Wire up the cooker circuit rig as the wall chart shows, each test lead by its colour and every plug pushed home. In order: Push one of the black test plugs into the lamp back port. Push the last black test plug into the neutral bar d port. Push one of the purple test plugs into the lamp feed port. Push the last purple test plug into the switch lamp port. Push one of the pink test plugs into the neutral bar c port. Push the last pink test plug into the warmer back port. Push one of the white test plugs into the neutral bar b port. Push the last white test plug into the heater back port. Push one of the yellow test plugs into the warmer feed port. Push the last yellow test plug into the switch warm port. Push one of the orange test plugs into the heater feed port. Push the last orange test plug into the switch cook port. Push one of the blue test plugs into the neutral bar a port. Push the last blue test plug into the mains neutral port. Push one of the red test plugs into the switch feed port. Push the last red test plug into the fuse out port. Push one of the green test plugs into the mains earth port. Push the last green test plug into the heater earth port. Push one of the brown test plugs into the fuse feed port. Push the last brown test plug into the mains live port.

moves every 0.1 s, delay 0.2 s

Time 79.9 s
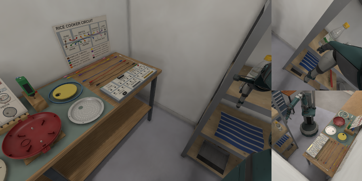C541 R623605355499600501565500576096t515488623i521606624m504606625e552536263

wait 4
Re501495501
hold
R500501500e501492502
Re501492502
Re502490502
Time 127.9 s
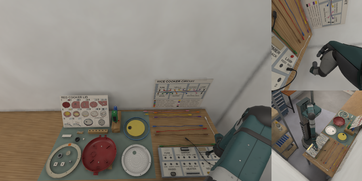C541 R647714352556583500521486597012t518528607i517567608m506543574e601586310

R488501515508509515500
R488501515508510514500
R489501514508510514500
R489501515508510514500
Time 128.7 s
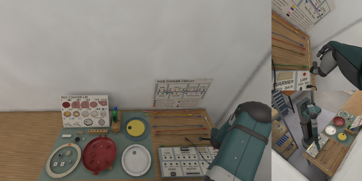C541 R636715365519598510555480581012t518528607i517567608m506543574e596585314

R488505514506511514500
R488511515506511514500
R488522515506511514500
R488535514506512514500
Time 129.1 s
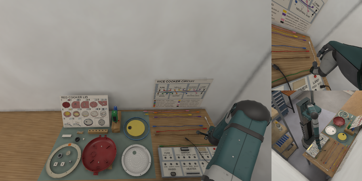C541 R631718371502598518571486569012t518528607i517567608m506543574e594587317

R489542513505511513500
R490543512505510511500
R491537510504508509500
R494526506503506506500
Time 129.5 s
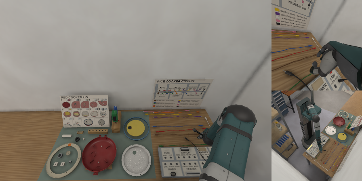C541 R626734377487596526583496556012t518528607i517567608m506543574e594602322

R497514503502503503500
hold
R500501500500500501500
R500500500
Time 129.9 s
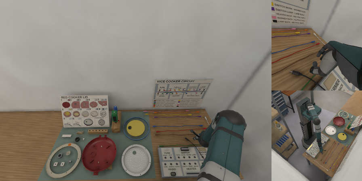C541 R624741379483594530586500551012t518528607i517567608m506543574e594609324

R500500500500500500500
hold
hold
R492506501499497499500
R482513503497493498500
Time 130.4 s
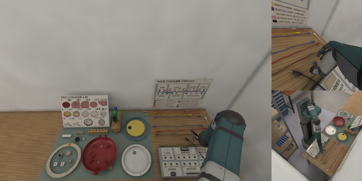C541 R624741379483594529586500551012t518528607i517567608m506543574e594609324

R472521505495489497500
R467525506495486496500
R471527505496488496500
R480524503497492498500
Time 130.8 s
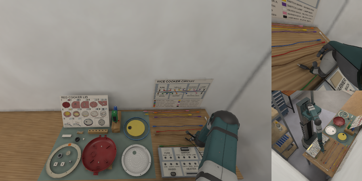C541 R614749381483596521578500563012t518528607i517567608m506543574e590615328

R490518502
R497512501500499500500
R499506500
R500502500
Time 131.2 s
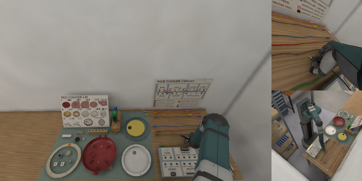C541 R609757381483597517573500568012t518528607i517567608m506543574e587622329

hold
Rt500504500i501495500
hold
Rt500504500i501495500
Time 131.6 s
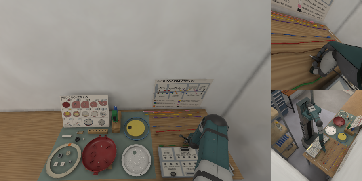C541 R609758381483597518573500568011t518529607i517566608m506543574e587623330

Ri500495500
Ri500495500
Rt500502500i500495500
Rt500503500i501495500
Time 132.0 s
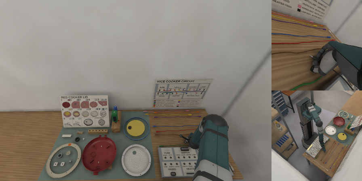C541 R609758381483597518573500568004t518533607i518559608m506543574e587623330

Rt500500499i500499499
Rt500500498i500499498m500500498
Rt500502498i500497498m500500497
Rm500500497
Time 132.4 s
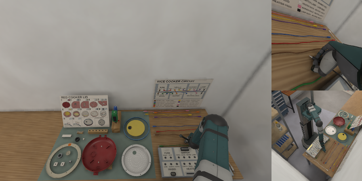C541 R609758381483597518573500568003t517533606i518557608m506543574e587623330

Rm500500497
Rm500500497
hold
hold
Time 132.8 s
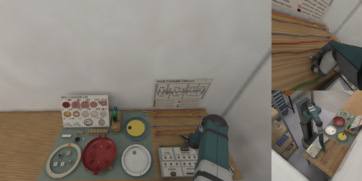C541 R609758381483597518573500568001t517534606i518557608m507544569e587623330

R500500500502503502500
R500500500504507504500
R500501500507510506500
R500501499510513507500
R500501499512514507500
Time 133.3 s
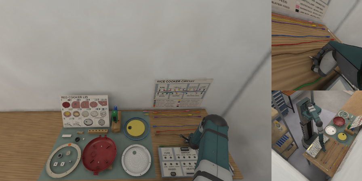C541 R608758382481596523578500563001t517534606i518557608m507543569e587624329

R500501499512513507500
R499502499513513507500
R499502499514512507500
R500501500514511506500
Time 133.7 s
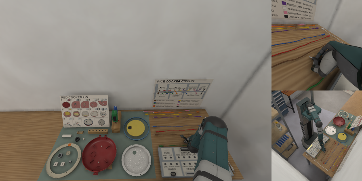C541 R608758382478588542588500547001t517534606i518557608m507543569e588628329

R500501500514510506500
R500501500511507504500
R500501499508505503500
hold
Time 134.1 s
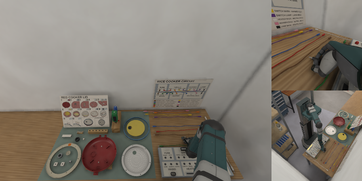C541 R608758383478576562594500533001t517534606i518557608m507543569e587633328

hold
hold
hold
Rt501503499i501496498
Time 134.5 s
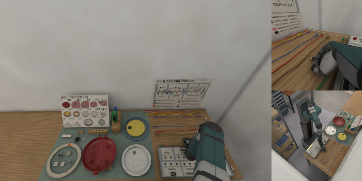C541 R608758383479572566595500530001t518534606i519556608m507543569e587635328

Rt501507497i501493496m500501498
Rt502509496i502491495m500500497
Rt501509496m500500497
Rt501509496i502491495m500500497
Rt501510496
Ri501490494m500501498
Rt501511495m500501498
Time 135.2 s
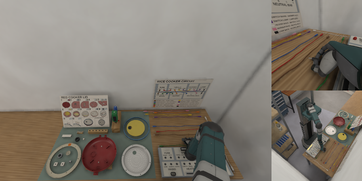C541 R608758383479572566595500530000t518535606i519556608m507544565e587635328

Ri502489494
hold
Rt502512494
R500499500i503488493
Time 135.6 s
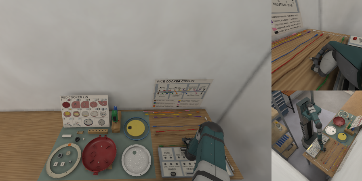C541 R608758383479572566595500530000t518535606i519556608m507545563e587635328

R502491499500499498500
R504482497499498496500t502513493i503488492
R509475491496496491500i503487492
R514473487493494487500i503487491
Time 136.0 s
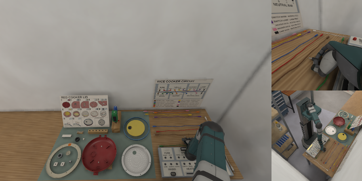C541 R609756382480573565595499531000t518535606i518556608m507545563e588631328

R517472485492492485500t502515492i503486491
R517473484491492484500t502517490i503484489
R516473484491492484500t502519489i504483488
R516472485491492485500t503520488i504481486
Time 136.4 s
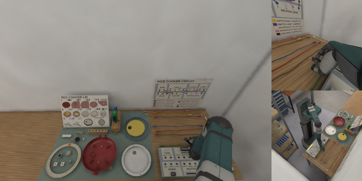C541 R615745376489582556590485540000t518535606i519556608m507545563e593618326

R517472485491492485500t503521487i504480485
R517473484490492485500
R517474484490492485500
R516475484490492485500
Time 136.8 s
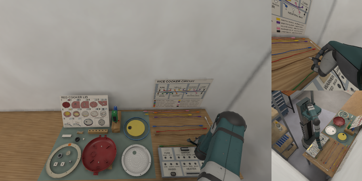C541 R622733369503590544580472553000t518535606i519556608m507545563e596606322

R516478484490492485500
R516482484489492485500
R517489484489493486500
R517494485489493486500
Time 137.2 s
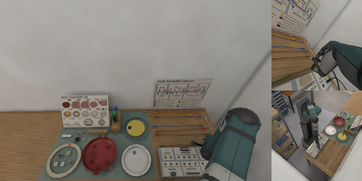C541 R630723362519593531566464566000t518535606i519556608m507545563e599596317

R517499485489493486500
R516503484488493485500
R516505484488493486500
R517505484488493486500
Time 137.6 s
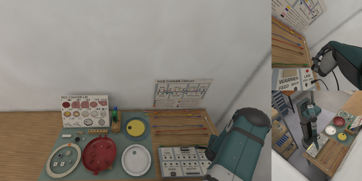C541 R637721355535592519551464578000t518535606i519556608m507545563e602595314

R517505484488493486500
R516506483487493486500
R516506483487493486500
R517505484487494487500
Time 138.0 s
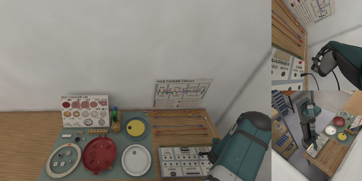C541 R645723348552585508535470589000t518535606i519556608m507545563e606598312

R517505484487494487500
R516506483487494487500
R517506483487494487500
R517507484487494487500
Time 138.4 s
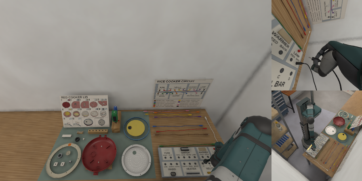C541 R652725341567574499521482596000t518535606i519556608m507545563e609601309

R514515485488495489500
R511522488490496491500
R507523493494498495500
R503519497t502519489i504481486
